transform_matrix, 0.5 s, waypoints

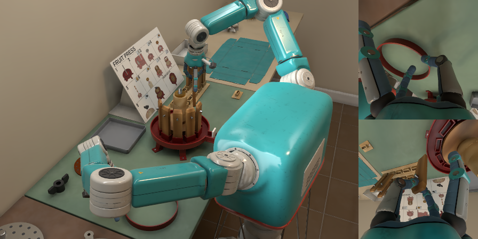R 440 -186 1012, 13 -17 -98, 81 59 0, 5, tips 0 -7 122, 76 0 122, 0 11 122, -75 0 122. L 369 352 833, -29 -18 -94, 79 52 -34, 20, tips 0 17 123, 96 0 108, 0 -16 123, -93 0 111. Base. Camera -257 950 1760, 45 -67 -59, -83 -56 0
right matrix: -0.575 0.808 0.126 0.440 0.790 0.589 -0.170 -0.186 -0.212 0.002 -0.977 1.012; gripper: 0.005; thumb: 0.000 -0.007 0.122; index: 0.076 0.000 0.122; middle: 0.000 0.011 0.122; ring: -0.075 0.000 0.122
left matrix: -0.548 0.786 -0.286 0.369 0.836 0.517 -0.182 0.352 0.005 -0.339 -0.941 0.833; gripper: 0.020; thumb: 0.000 0.017 0.123; index: 0.096 0.000 0.108; middle: 0.000 -0.016 0.123; ring: -0.093 0.000 0.111
base: 0.000 0.000 0.000

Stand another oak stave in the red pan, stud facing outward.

right matrix: -0.702 0.697 0.149 0.368 0.681 0.717 -0.145 -0.112 -0.208 0.000 -0.978 1.012; gripper: 0.000; thumb: 0.000 0.022 0.096; index: 0.075 0.000 0.122; middle: 0.000 -0.030 0.078
left matrix: -0.548 0.786 -0.286 0.369 0.836 0.517 -0.183 0.352 0.004 -0.340 -0.941 0.833; index: 0.097 0.000 0.108; middle: 0.000 -0.017 0.123; ring: -0.097 0.000 0.108
